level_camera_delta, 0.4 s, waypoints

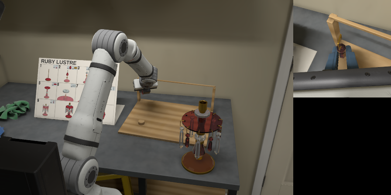R -33 683 1307, -15 69 70, 98 -1 22, 15. Camera 1607, -1 49 87, 100 2 0

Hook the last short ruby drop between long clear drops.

R508496447499436499485
